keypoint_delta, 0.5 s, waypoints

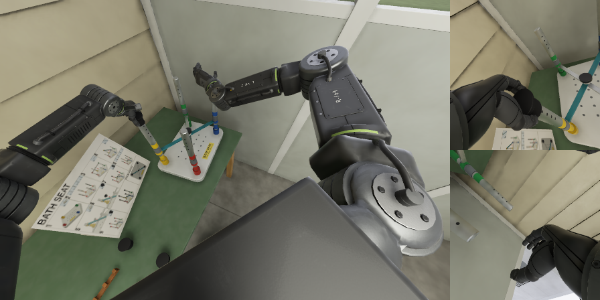R -73 341 633, 19 0 98, -98 0 19, 52, tips 12 7 104, 17 71 106, 3 72 106, -10 72 102, -23 73 92. L -360 441 454, -1 100 4, 27 4 -96, 36, tips 13 -14 104, 21 -62 105, 5 -63 105, -9 -36 47, -19 -35 43. Base. Camera 830, 0 83 56, 100 0 0

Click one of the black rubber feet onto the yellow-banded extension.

R500501500504498498495498500t500500500i500501500m500500500r500501500l500499500 L500498501506501473493501521t500514500i499484500m500485500r500502505l500501503 B500500500
